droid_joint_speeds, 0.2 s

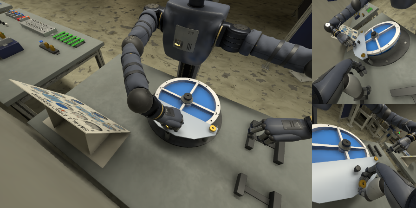R joints 89 -13 -79 32 117 -91 -82, 546 141 133, 0 0 -100, -62 79 0, 18, tips 16 29 124, 24 62 125, 6 63 125, -10 40 61, -21 40 55. L joints 93 84 -83 87 125 -88 -69, 440 451 172, 0 0 -100, -26 96 0, 36, tips 15 -21 124, 24 -72 126, 6 -72 126, -10 -40 66, -21 -39 59. Torso joints 603. Base. Camera 815 230 641, -52 -30 -80, -51 86 1

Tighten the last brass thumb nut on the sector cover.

[-0.03, 0.64, -0.25, 1.27, -0.04, 1.00, 1.42, 0.97, -0.001, 0.008, 0.000, 0.000, 0.000, 0.000, 0.001, -0.005, -0.004, 0.000, 0.000, -0.009, 0.000, 0.002, -0.007, -0.02, 0.00, -0.02, 0.00, 0.00, 0.03, -0.02, 0.62, 0.000, 0.000, 0.000, 0.000, 0.000, 0.000, 0.000, 0.000, 0.000, 0.000, 0.000, 0.000, 0.000, 0.000, 0.000, 0.013, 0.000, 0.000, 0.00]
